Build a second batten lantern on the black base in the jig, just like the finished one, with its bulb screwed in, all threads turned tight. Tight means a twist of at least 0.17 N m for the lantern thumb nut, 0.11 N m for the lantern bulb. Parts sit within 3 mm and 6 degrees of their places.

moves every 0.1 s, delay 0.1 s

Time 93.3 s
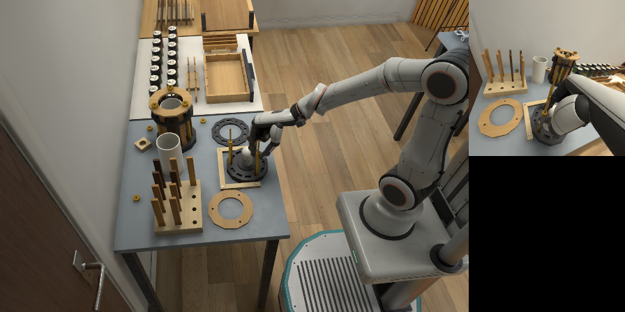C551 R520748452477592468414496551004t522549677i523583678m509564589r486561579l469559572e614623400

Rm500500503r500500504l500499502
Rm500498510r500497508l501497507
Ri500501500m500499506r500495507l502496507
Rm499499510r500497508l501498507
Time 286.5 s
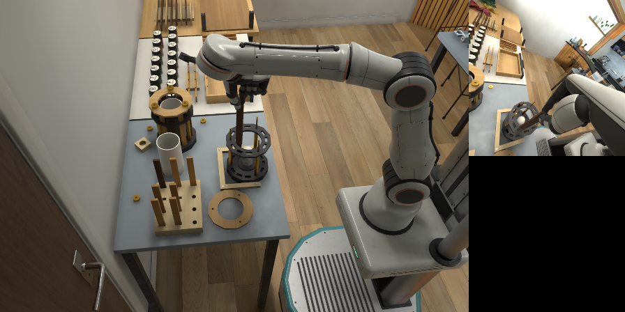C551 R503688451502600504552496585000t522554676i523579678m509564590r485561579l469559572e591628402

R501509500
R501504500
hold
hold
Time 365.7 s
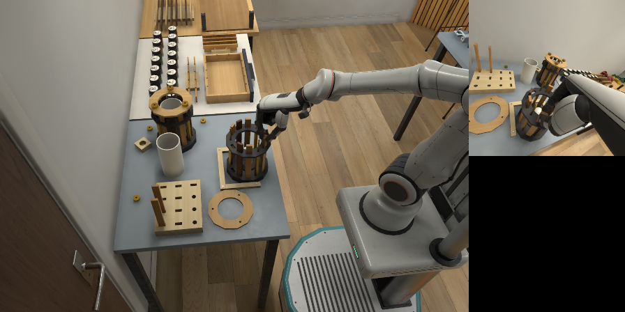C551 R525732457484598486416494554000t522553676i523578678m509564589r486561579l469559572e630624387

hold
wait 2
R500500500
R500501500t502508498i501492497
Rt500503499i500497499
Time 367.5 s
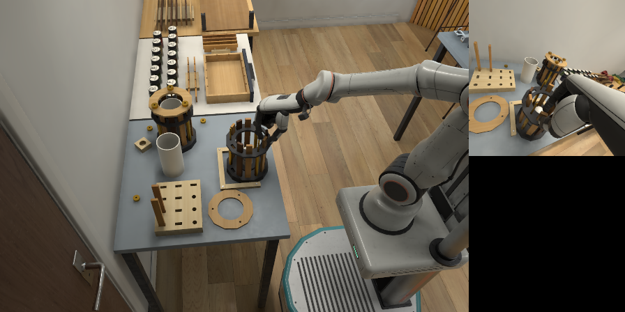C551 R525734457484598486416494554004t521548676i522585678m509562601r486558587l470555579e630624388

Rm500500503r500498504
R500496500t500497500i499503500r500500503l500501502
R499480501t500491500i499509500m500500502
R495465501t500486500i499514500r500501502l500501502
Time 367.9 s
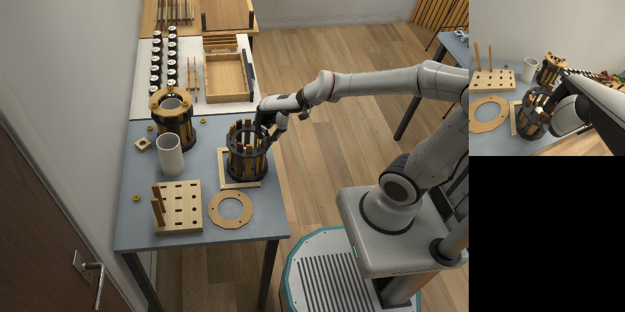C551 R525733457484598486416494555006t521546677i522586678m509562604r486556592l470555583e630624387

R482467501502498499500t500483500i499517500
R467479502503495498500t500482500i499518500
R457490502503494497500t500482500i500518500
R455495503503495498500t500482500i500518500
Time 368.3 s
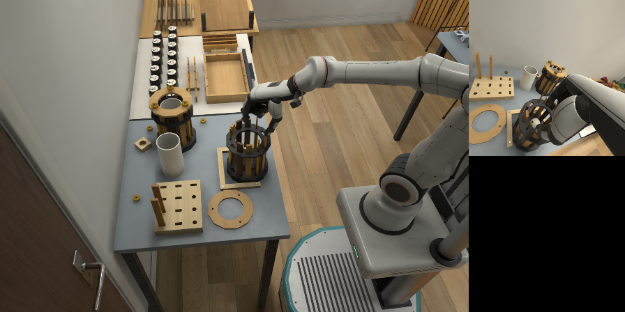C551 R515721458486598489414494550037t521526677i521607678m509562605r486557594l469555584e630624389

R454498502504495498500t500482500i500518500
R454500502504494499500t500487500i500513500
R453502502504494499500
R453503503504495499500
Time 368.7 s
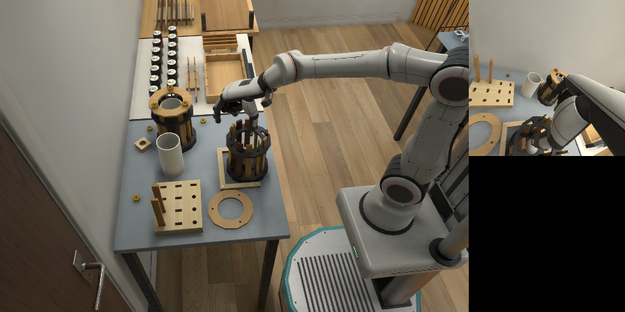C551 R495721459492599493410495543067t521506677i521627678m509562605r486557594l469555584e617623400

R454504502504495499500
R454505502504494500500
R454507502504494500500
R455509502504495499500
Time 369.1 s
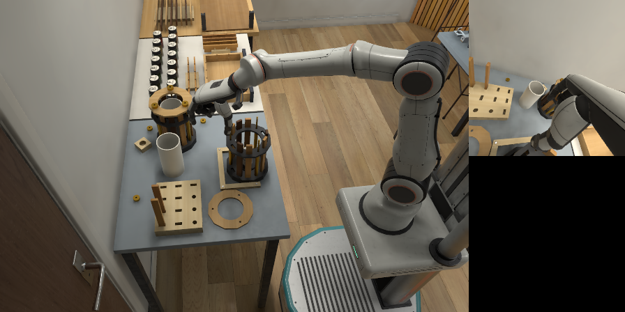C551 R475723460496600498406497534069t521505677i521628678m509562605r486557594l469555584e600626408

R455511501504495499500
R457511502504495500500
R457511502505495500500
R457512502505494500500
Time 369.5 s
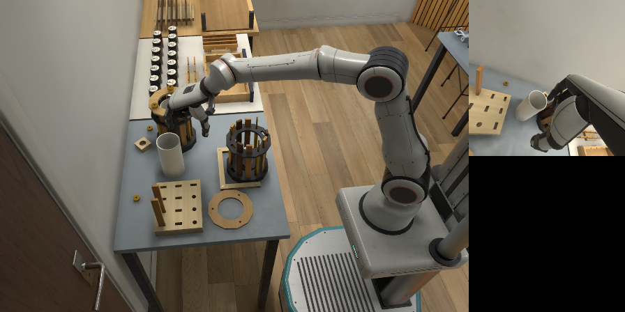C551 R458727461499600503404498528069t521505677i521628678m509562605r486557594l469555584e583633414

R461514502504495500500
R467514502503496500500
R480515501
R493515500501499502500
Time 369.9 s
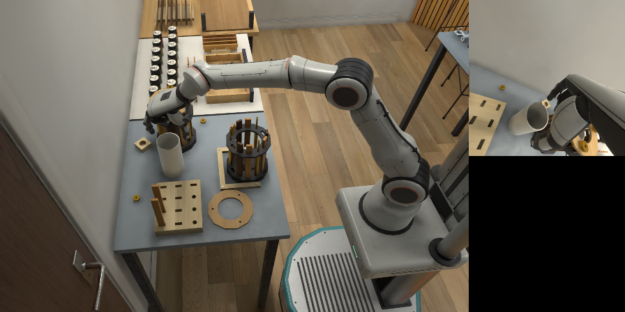C551 R440734462502600508402500520069t521505677i521628678m509562605r486557594l469555584e568643418

R500509500
hold
hold
hold
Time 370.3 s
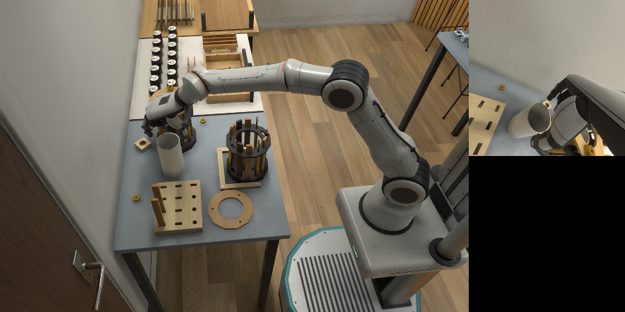C551 R439738462500600509402498519069t521505677i521628678m509562605r486557594l469555584e566645418

hold
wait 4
R502506500
R502514500500500499500
R502516500
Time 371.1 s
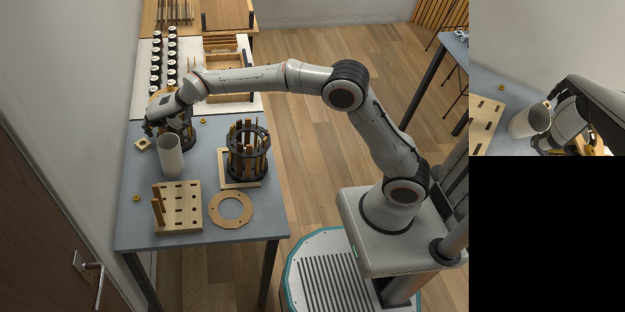C551 R439739462500600509402498519069t521505677i521628678m509562605r486557594l469555584e566645419

R501511500
R501506500
R501504499
hold
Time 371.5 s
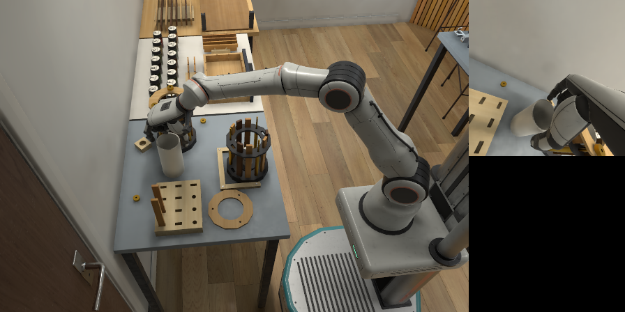C551 R439745462501600509402499519069t521505677i521628678m509562605r486557594l469555584e564646419

hold
hold
R501499500t500504500i500495500
Rt500509500i500489500
Rt500510500i500488500
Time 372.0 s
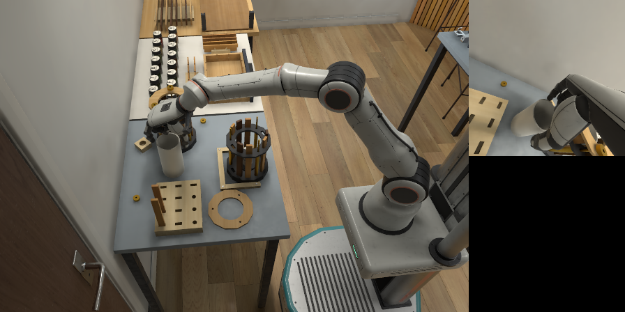C551 R439745462501600509402499519068t521505677i521627678m509562605r486557594l469555584e564647419

Rt500510500i500488500
Rt500509500i500500499
Rt501500500i500498500
Rt501506500i501491500m500500497r500501497l501501497
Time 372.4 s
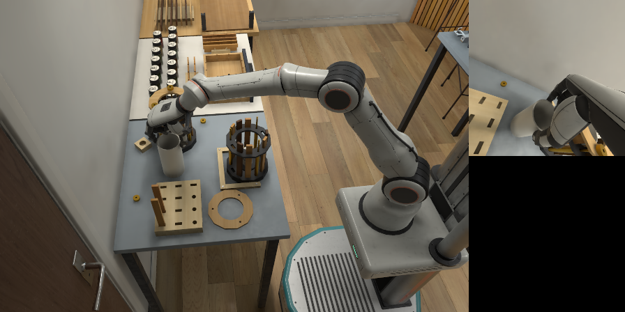C551 R439745462501600509402499519053t521515677i521616678m509562605r486557594l469555584e564647419

Rt501511499i502481499m500499495r500500496l501501496
Rt501514499r500500496
Rt500518498i501481498m500500495r500500496l501501496
Rt501519498m500500496r500500496
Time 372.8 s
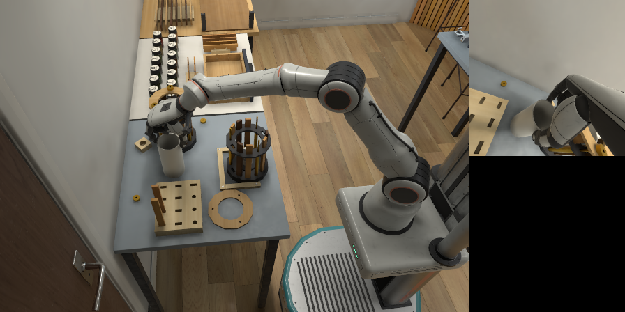C551 R439745462501600509402499519052t521515677i522614678m509562601r486557591l470556581e564647419

Rm500500496r500500496l501501497
Rm500500496r500501496l500501497
R501486499m500500496r500501496l500501497
R501463500m500500496r499501496l500501497
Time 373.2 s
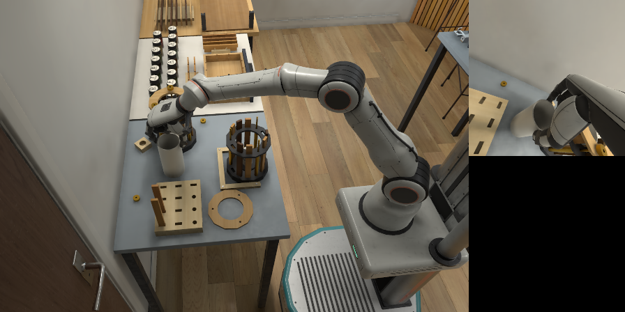C551 R439746462501600509402499519051t521516677i521614678m509562596r486557585l470558577e564647419

R505446500501499501500m500500496r499501496l500501497
R514443500501497500500
R523447500500494500500m500502498r500502498l500501498
R529452500499491500500
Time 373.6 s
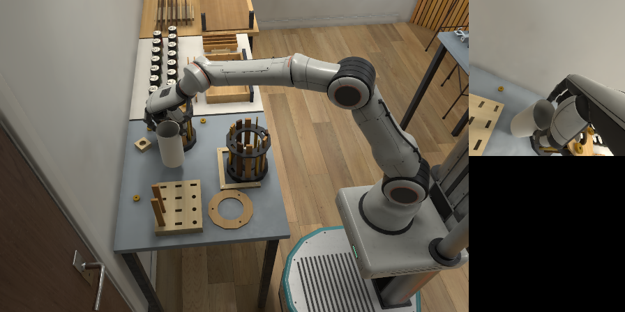C551 R442727462500600510402498517051t521516677i521614678m509562591r486559581l469559573e570641417

R535454500499490499500
R538457500499490499500m500501499r499502499
R539458500499489499500
R540459500499488499500
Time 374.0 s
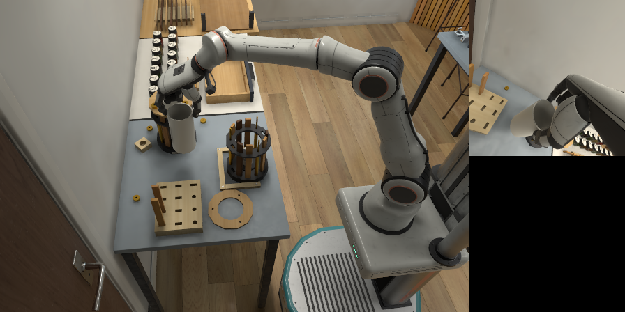C551 R453710463499600510400498506052t521516677i521614678m509564590r486560580l469560572e583633415

R542462500499488499500
R546465500499487499500
R550472500499486498500
R553478501499485498500
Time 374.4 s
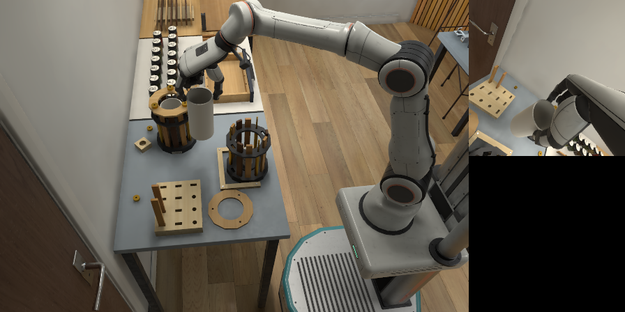C551 R470693464496599510401497488052t521516677i521614678m509564589r485561579l469560572e596627412

R554485501499485498500
R556491501499484498500
R554499500499485498500
R550507500499486498500
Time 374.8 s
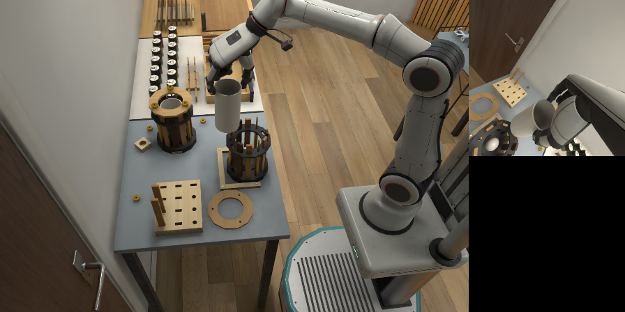C551 R496684465494599509407497464052t521516677i521614678m509564589r485561579l469560572e608624408

R536518500498490497500
R518530500498495497500
R504533500
R500526500
